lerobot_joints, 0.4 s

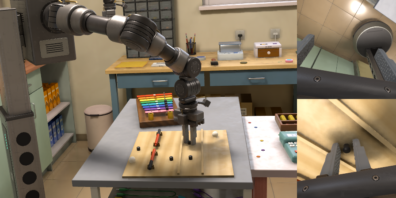R joints 77 70 -115 82 -53 0 -93, 406 -597 821, 0 -1 -100, 28 -96 1, 24. L joints 130 38 -124 109 -73 26 136, 498 308 1156, 0 0 -100, -34 -94 0, 110. Torso joints 811. Base. Camera -386 -1871 1413, 43 86 -27, 89 -46 -7
{"right_j1.pos": 77.1, "right_j2.pos": 69.8, "right_j3.pos": -115.1, "right_j4.pos": 81.9, "right_j5.pos": -52.6, "right_j6.pos": 0.1, "right_j7.pos": -93.1, "right_grip.pos": 22, "left_j1.pos": 129.5, "left_j2.pos": 38.0, "left_j3.pos": -124.1, "left_j4.pos": 109.3, "left_j5.pos": -72.7, "left_j6.pos": 25.9, "left_j7.pos": 136.3, "left_grip.pos": 100, "t1.pos": 810.8, "forward.pos": 0.0, "left.pos": 0.0, "turn_left.pos": 0.0}

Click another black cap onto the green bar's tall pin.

{"right_j1.pos": 77.8, "right_j2.pos": 70.2, "right_j3.pos": -115.0, "right_j4.pos": 82.6, "right_j5.pos": -53.5, "right_j6.pos": -0.2, "right_j7.pos": -92.9, "right_grip.pos": 0, "left_j1.pos": 129.5, "left_j2.pos": 38.0, "left_j3.pos": -124.1, "left_j4.pos": 109.3, "left_j5.pos": -72.7, "left_j6.pos": 25.9, "left_j7.pos": 136.3, "left_grip.pos": 100, "t1.pos": 810.9, "forward.pos": 0.0, "left.pos": 0.0, "turn_left.pos": 0.0}
